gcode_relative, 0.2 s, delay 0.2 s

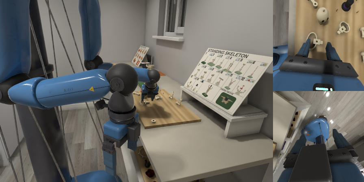R 306 -235 138, -1 0 -100, -38 -92 0, 94. L 345 366 63, -13 56 -82, 97 22 -1, 54. Base. Camera 381 -577 466, -11 93 -35, 99 12 2

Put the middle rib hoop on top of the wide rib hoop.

T2 G91 G1 X-0.6 Y5.3 Z-6.8
